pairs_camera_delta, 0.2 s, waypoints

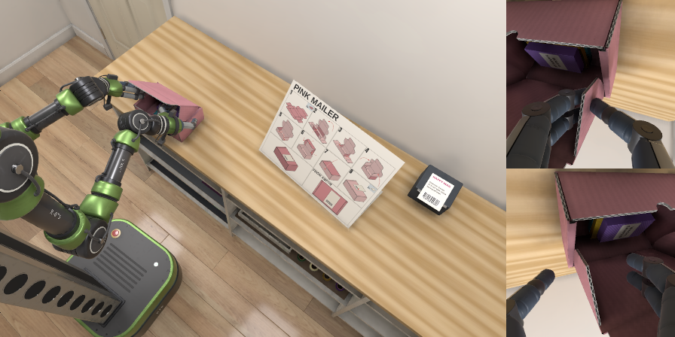R -255 -188 1236, 13 -37 92, -92 -40 -4, 84, tips 0 -51 146, 12 49 147, -12 50 147. L -411 -287 1289, 66 -5 75, -65 -54 54, 0, tips 0 7 144, 12 -8 147, -12 -8 146. Base. Camera 1117, 0 -47 -88

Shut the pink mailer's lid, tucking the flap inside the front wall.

R: position x=+0 y=+18 z=-36 rotation rx=-0.8 ry=-3.8 rz=+1.4 grip=+1 thumb thumb_x=+0 thumb_y=-1 thumb_z=-1 index index_x=+0 index_y=+0 index_z=+0 middle middle_x=+0 middle_y=+0 middle_z=+0 | L: position x=+1 y=+2 z=+2 rotation rx=-0.3 ry=-0.1 rz=+0.5 thumb thumb_x=+0 thumb_y=-7 thumb_z=-3 index index_x=+0 index_y=+15 index_z=-8 middle middle_x=+0 middle_y=+8 middle_z=-3 | base forward=+0 left=+0 turn_left=+0.0
